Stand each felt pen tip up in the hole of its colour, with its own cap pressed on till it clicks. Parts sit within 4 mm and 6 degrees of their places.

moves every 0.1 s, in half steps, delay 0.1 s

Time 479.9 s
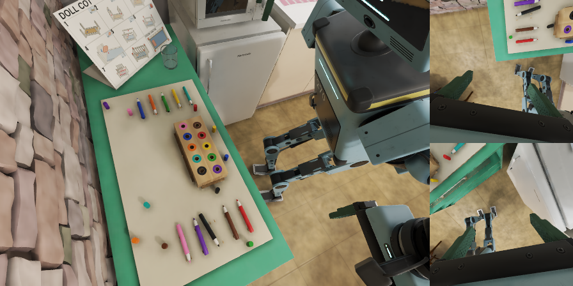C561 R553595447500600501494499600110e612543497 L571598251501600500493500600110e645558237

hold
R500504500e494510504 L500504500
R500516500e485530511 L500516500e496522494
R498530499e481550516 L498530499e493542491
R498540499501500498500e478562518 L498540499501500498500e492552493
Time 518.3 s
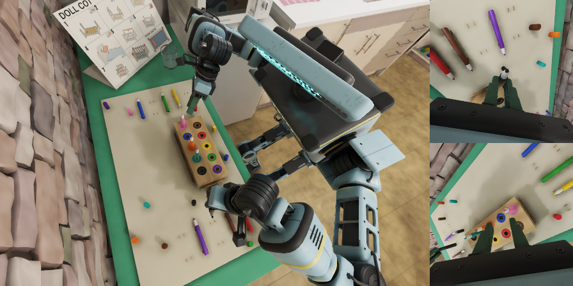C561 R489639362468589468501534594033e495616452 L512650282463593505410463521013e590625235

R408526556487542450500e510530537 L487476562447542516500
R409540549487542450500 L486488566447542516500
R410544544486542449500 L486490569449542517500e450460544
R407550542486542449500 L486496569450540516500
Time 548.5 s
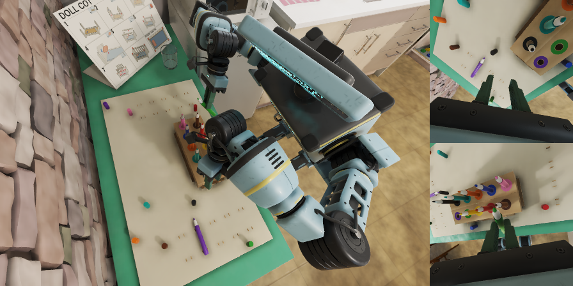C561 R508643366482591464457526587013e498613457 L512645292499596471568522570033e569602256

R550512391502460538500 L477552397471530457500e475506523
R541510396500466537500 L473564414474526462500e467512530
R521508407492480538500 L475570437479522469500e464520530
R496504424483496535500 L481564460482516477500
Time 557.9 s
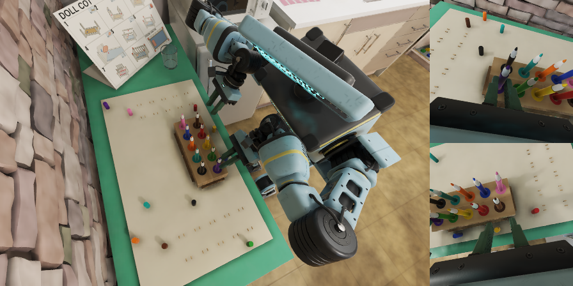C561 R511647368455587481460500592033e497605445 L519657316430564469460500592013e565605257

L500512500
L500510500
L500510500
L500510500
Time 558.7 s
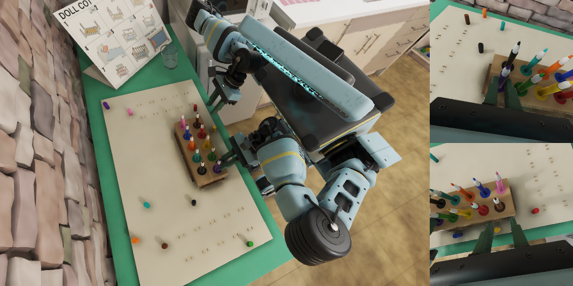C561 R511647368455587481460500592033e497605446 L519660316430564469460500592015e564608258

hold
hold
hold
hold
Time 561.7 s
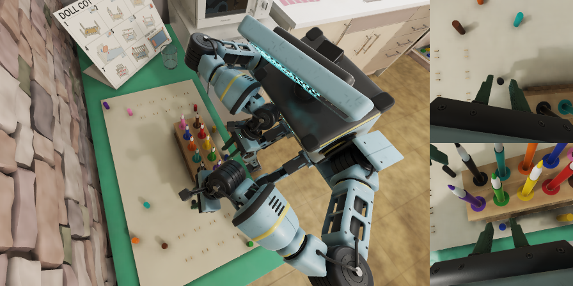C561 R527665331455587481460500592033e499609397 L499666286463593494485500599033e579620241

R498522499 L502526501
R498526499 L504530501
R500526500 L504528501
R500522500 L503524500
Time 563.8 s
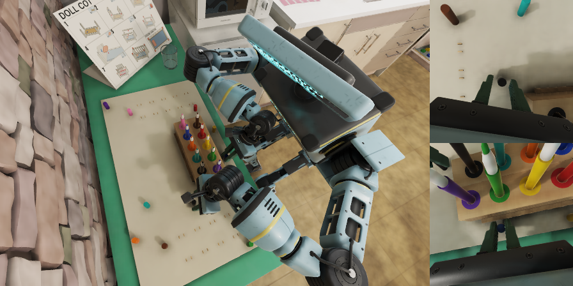C561 R527673331456588481460500592015e497619395 L500675287463593494485500599033e579624240

R497464503e499472510
R492440509e500458521 Le501502498
R486418520500498500500e498446540
R477402530500496500500e505418559
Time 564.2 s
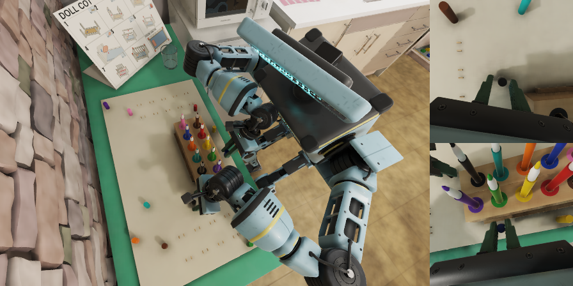C561 R526663332456587480459500591015e497615397 L500674287463593494485500599033e579625240

R470400542501496498500e501426579
R460398547500496500500e492468577
R443420552500496500500e482510577
R426444550500496500500
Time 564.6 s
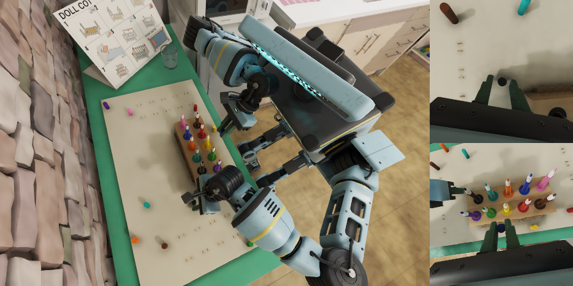C561 R520643340456587479457500590015e497602412 L500675287463593494485500599033e579625240

R407468542500496500500
R395488529500496500500
R402506511
R420516495502498501500
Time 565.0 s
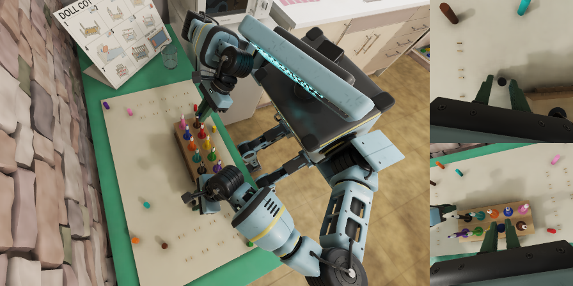C561 R497635349458588477453501589015e494607430 L500675287463593494485500599033e579625240

R448518490
R474516494
R491512498
hold
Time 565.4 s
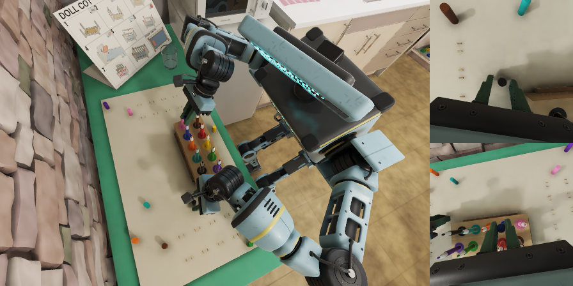C561 R488639348458588477453500588015e492612432 L500675287463593494485500599033e579625240

hold
R503504500e500496506
R503508500
R503514500
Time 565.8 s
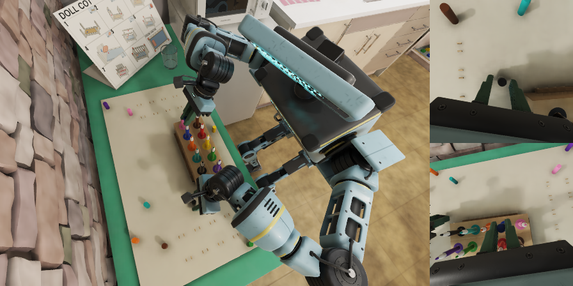C561 R488640348457588477453500588015e492612432 L500675287463593494485500599033e579625240

R503522500
R503526500
R502528501
R500528500
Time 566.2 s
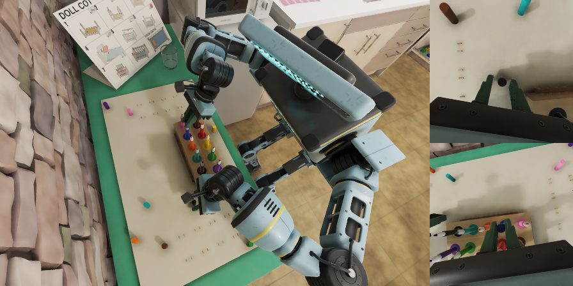C561 R488645348457588477453500588015e492614433 L500675287463593494485500599033e579624240

R500526500
R500524500
R500526500
R500530500
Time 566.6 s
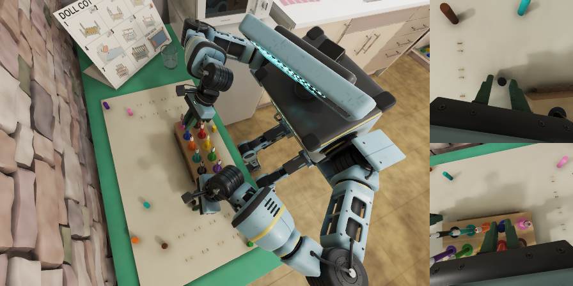C561 R488648348456587477453500588015e491617433 L500674287463593494485500599033e579624240

R500532500
R498518499
R498506499
R498502499
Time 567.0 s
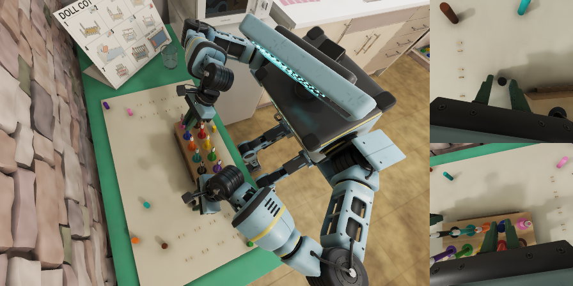C561 R488648348456587477453500588015e491617433 L500675287463593494485500599033e579625240

hold
hold
R500502500500500500518 L500500500500500500467
hold
hold
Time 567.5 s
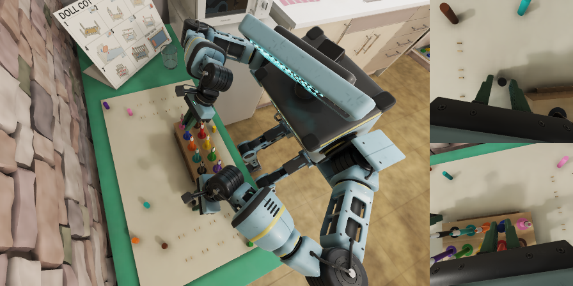C561 R488648348457587477453500588016e491617433 L500675287463593494485500599031e579624240

hold
hold
hold
hold
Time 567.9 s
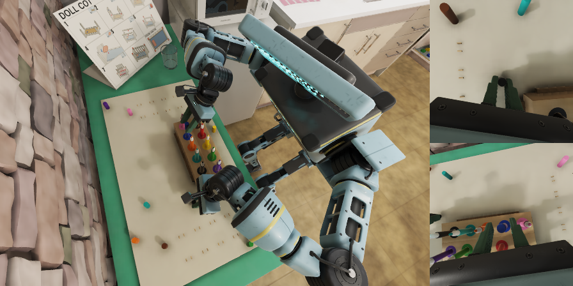C561 R488648348457587477453500588033e491617433 L500675287463593494485500599015e579624240

hold
R500494500 L500496500
R500484500e503486503 L500488500e500496500
R507472504e504478501 L500470503500498500500e499488502
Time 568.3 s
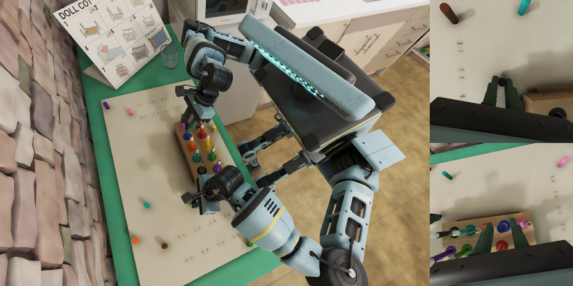C561 R488648348457587477453500588033e491617433 L500674287463593494485500599015e579624240

R518462510500500497500e507474501 L502450507500496500500e499472504
R539462522502502494500 L504428514500492500500
R566472540505504491500 L506414524500488500500
R584490550506504487500 L507406538500486500500
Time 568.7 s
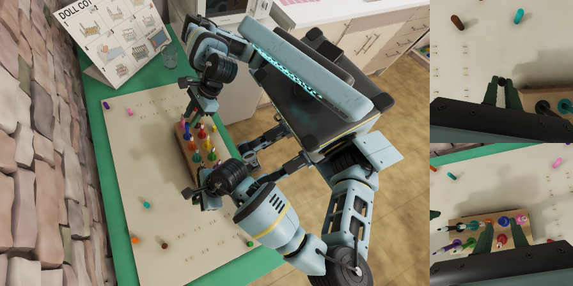C561 R493640350459588478453500588033e493611434 L500664288463593493482500598015e579619242

R590514552507504485500e505488512 L510402550500484500500
R576546543509506484500e506484518 L512412563500484500500
R552578531509506484500e500506513 L515434573501484498500
R531594519507506485500e490536502 L513464571501486498500
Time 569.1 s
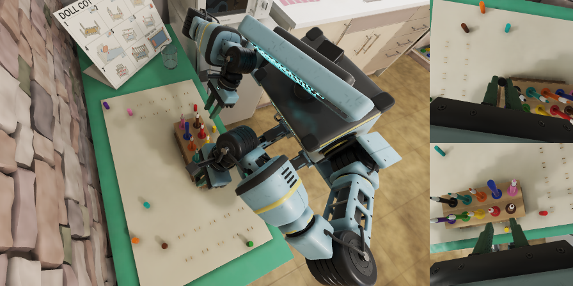C561 R509642360466592483456501590033e494608437 L502646297464593489472500596015e573607249

R515596510506504487500e488550495 L510494563500488500500
R507578504505502491500e490540497 L507510545500492500500
R504550501 L505514525
R501526498500502497500 L504510508
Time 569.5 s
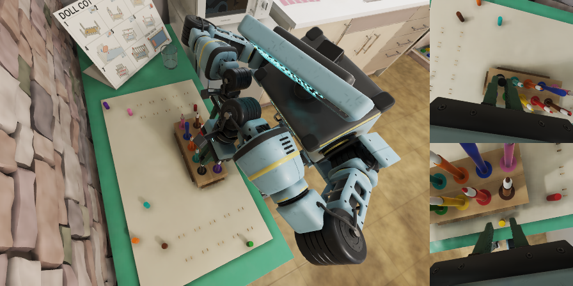C561 R515663363476596489459500591033e492616437 L504640312465593486462500592015e567602257

L502504501
R500502500500500500500
hold
hold
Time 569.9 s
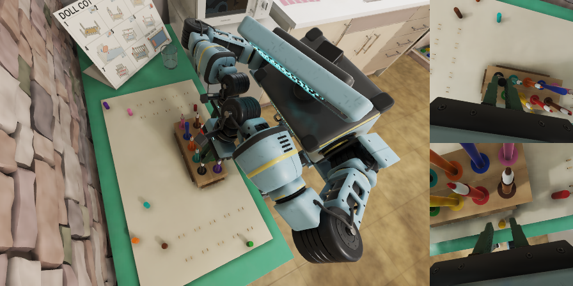C561 R515666363477597489460500592033e491618437 L505641313466593486461500592015e566603258

R500506500 L498504499
R500512500 L498510499
R500520500 L500518500
R500526500 L500522500e498504499
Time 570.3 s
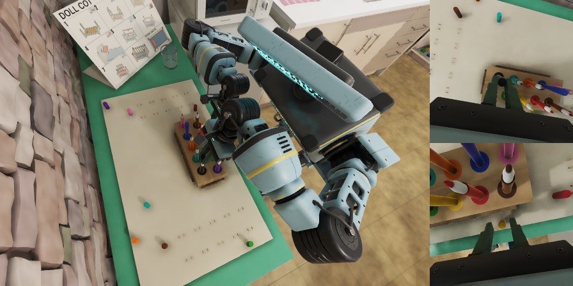C561 R515668363476597489460500592033e491619436 L505642313466593486462500592015e566603258

R500528500 L500526500e500504497
R500526500 L500528500
R502520501 L500528500
R500510500 L500524500
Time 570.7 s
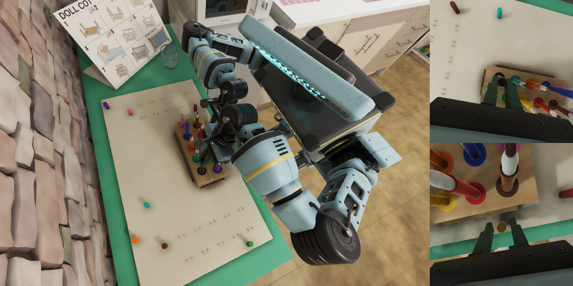C561 R515673363476597489460500592033e491622436 L505648313466593486461500592015e566605257

R500504500 L500522500
L500528500
L498532499
hold
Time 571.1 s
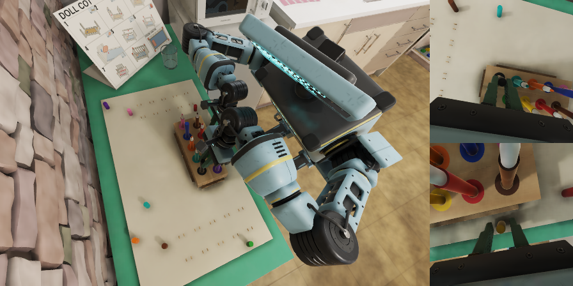C561 R516675363476597489460500592033e491623436 L505650313464592485461500592015e566606256

L497520497
L497506497
L498504499
hold
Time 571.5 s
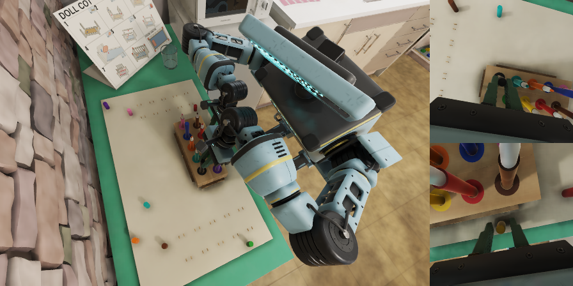C561 R515675363476597489460500592033e491623436 L505650313465593486462500592015e566606256

hold
L500500500
hold
hold
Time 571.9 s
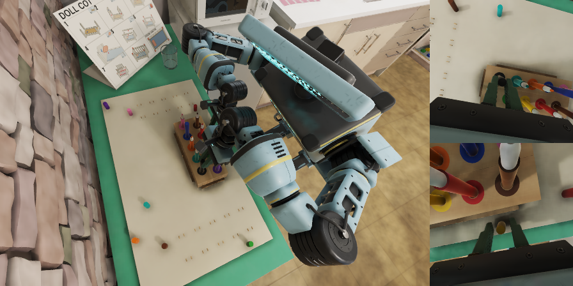C561 R515675363476597489460500592033e491623436 L505649313466593486462500592015e566606257

hold
R500500500500500500467 L500500500500500500518
hold
hold
hold
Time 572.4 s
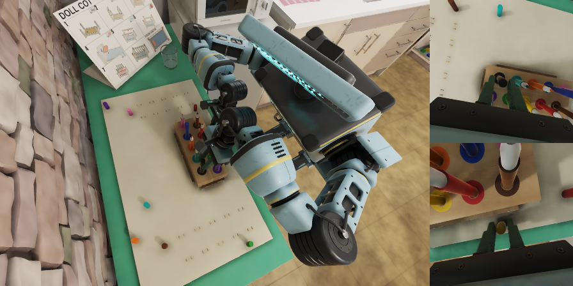C561 R515675363476597489460500592016e491623436 L505650313466593486462500592033e566606256

hold
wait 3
R500498500 L500498500
R500490500 L500490500
R500474497500498500500 L503478500
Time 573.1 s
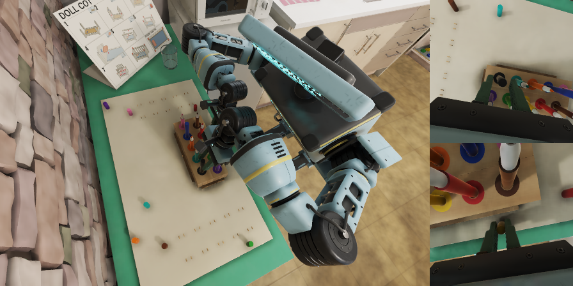C561 R515674363476597489460500592015e491623436 L505649313466593486462500592033e566606257

R500454494500496500500 L513458503500502500500
R496434489500494500500 L529446503500504500500
R492416478500490500500 L549444497500506500500
R489406467500488500500 L568454479498508499500
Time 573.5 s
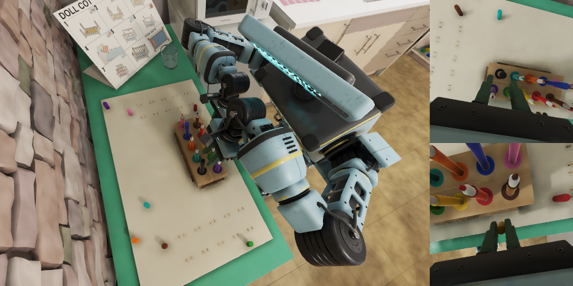C561 R515662361477597488457500590015e491618436 L509640314465593487463500593033e567603256

R488402456502486501500e510446467 L577470452500508500500e568490447
R484408445502486501500e512446458 L579486428500508500500
R482428435500486500500 L576498410500510500500
R479456432500486500500 L567512402498510499500
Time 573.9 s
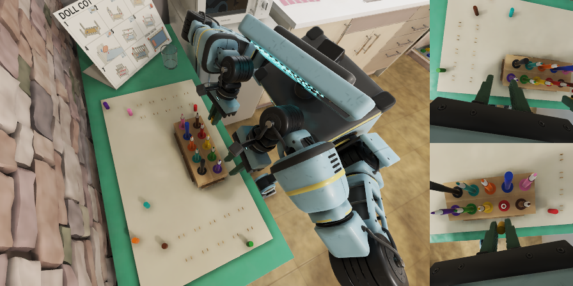C561 R512642351478597487447500585015e494607429 L526634302464593489470500595033e581601246

R479486438500488500500 L555528400498508499500
R483504452500492500500 L547544401500508500500
R491512474 L540564403500508500500e613562459
R498512490499498502500 L533576405498508499500e614558471
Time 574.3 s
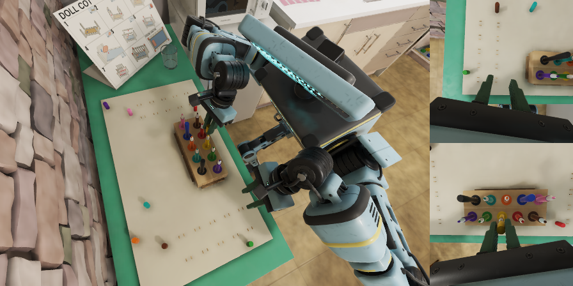C561 R508639339479597485441500581015e495605418 L538641280463593492477499597033e605613232

R500508497 L528578408498508499500
L525576414500508500500
L521570429500508500500
L515558448
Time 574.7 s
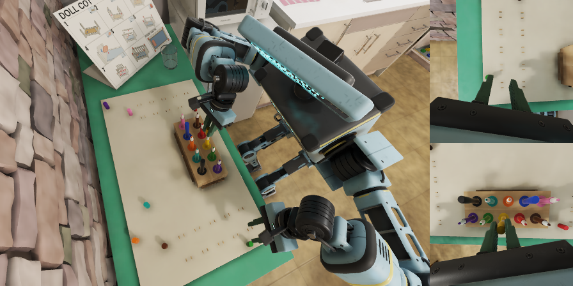C561 R508640338479596485440500580015e494606417 L544658261463593494483499599033e628625228

R499500502 L509538471497502500500
L503522487
L500508497500502500500
hold
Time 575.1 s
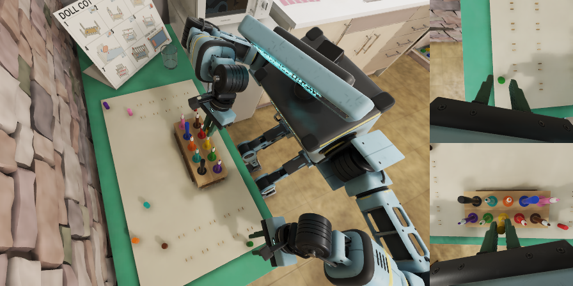C561 R508640338479597485441500580015e494606417 L546666255463593494485500599033e636629228

hold
R500504500 L500506500
R502510501 L500512503
R502518501 L500522503
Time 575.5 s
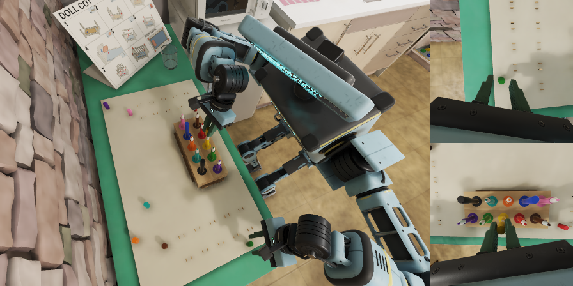C561 R508641338479597485441500580015e494606417 L546667255463593494485500599033e636629228

R502524501 L500528503
R500528500 L500528503500498500500
R500528500498500499500 L502526501
R500526500 L500518500
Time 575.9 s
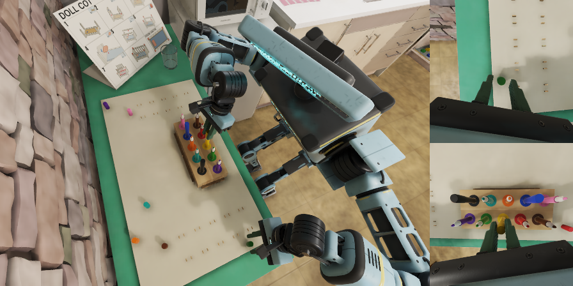C561 R508646338479597485441500580015e493609418 L546672256463593494485500599033e637630228

R500524500 L500512500
R500524500
R502526501
R500530500
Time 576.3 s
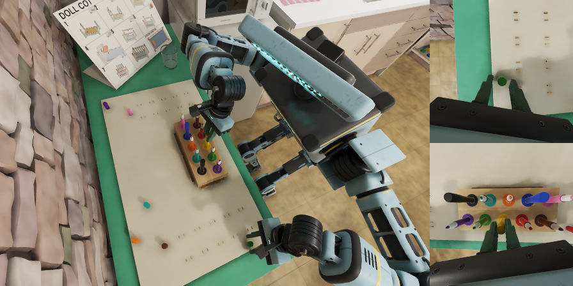C561 R508650338479596484441501580015e493612418 L546675256463593494485500599033e637631229

R498532499
R497518500e500502500
R497504500e502494501
R498502499
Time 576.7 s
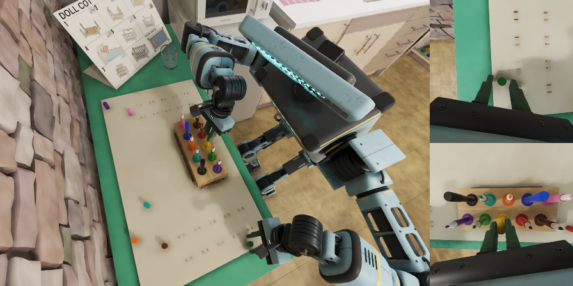C561 R508650339479596484441500580015e493611418 L546675256463593494485500599033e637631229

hold
R500502500
hold
R500502500501500498518 L500500500500500500467
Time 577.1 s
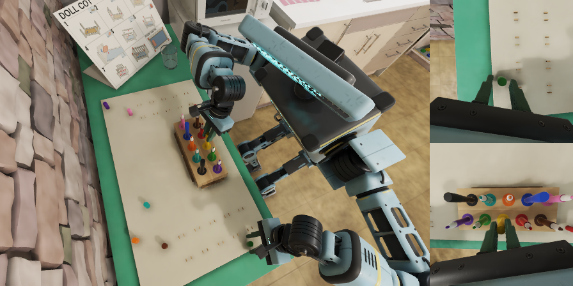C561 R508650339479597484441500580015e493611418 L546675256463593494485500599033e637631229

hold
hold
hold
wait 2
R500498500
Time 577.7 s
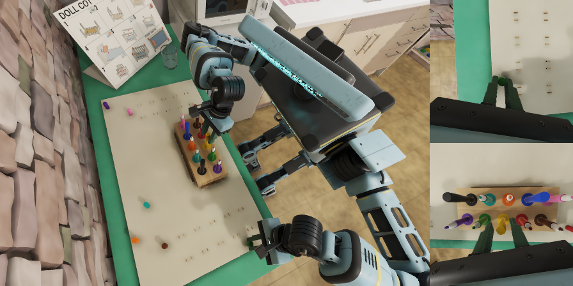C561 R508650339480597485441500580033e493611418 L546675256463593494485500599015e637631229

R500492500 L500492500
R500482500 L499480502
R506472502 L496462507
R514466512 L493446518500498500500
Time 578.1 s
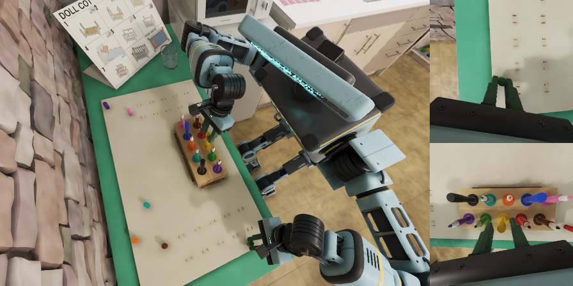C561 R508648339480597485441500580033e493610418 L546673256463593494485500599015e637630229

R525470526 L483434535500496500500
R531482544499498502500 L475430555500494500500
R524506568 L466430574500494500500
R513524584500498500500 L461430590500494500500e393444512
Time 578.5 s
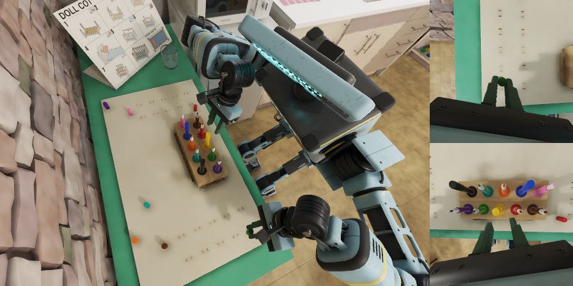C561 R514642346479596484440500580033e494607421 L542657265463593493481500598015e627626228

R492538593501498498500e498526595 L458430596501494498500e388432524
R474544596 L458432596501494498500e391434533
R460546597 L456444599500494500500
R451546595501498498500 L453456602500494500500
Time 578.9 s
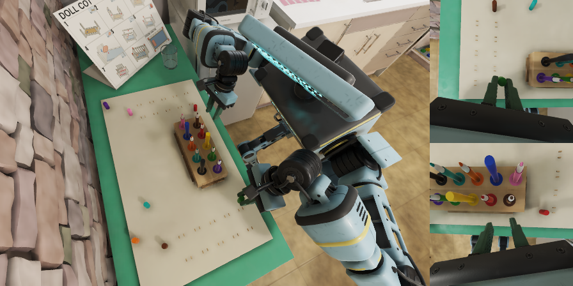C561 R511650366480597484439500579033e493613442 L532642286464593491476500597015e603613232

R444546588 L452474606502494501500
R441546579502498501500 L451488608502494501500e402462572
R450544562 L452498606500494500500e410464579
R464538546 L455504600500494500500e421472578
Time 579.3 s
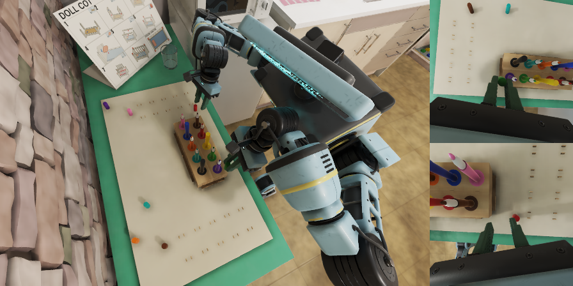C561 R499661385480597484438500578033e500624466 L522637309464593489471500596015e579603246

R480528527500500500500 L463510584502496501500e436486569
R490518512 L473516563502498501500e455498551
R496508505 L483516535e474500531
R500502500 L491514516
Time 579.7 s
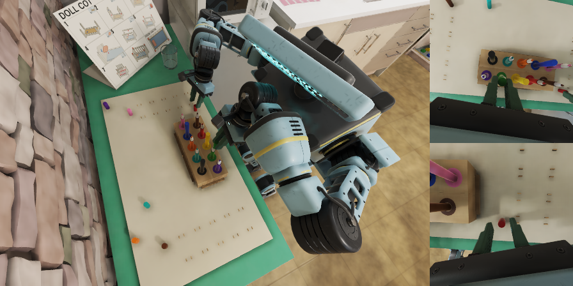C561 R495666390480597484438500578033e505628474 L515639325465593488469500595015e565599262

R501500498 L498508506
L500504500500500500500
hold
hold
R500506500 L500504500
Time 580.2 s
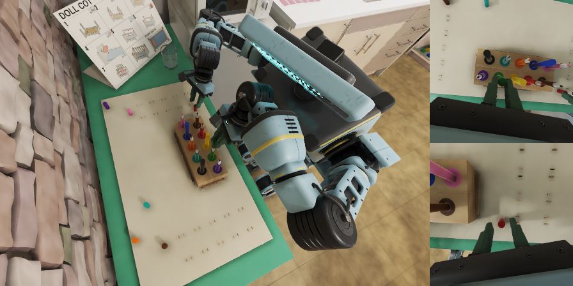C561 R494666390480597484438500578033e505628475 L514641327464593488468500595015e563600263

R498512499 L500510500
R498520499 L500518500
R500526497 L500522500
R501528498 L500526500
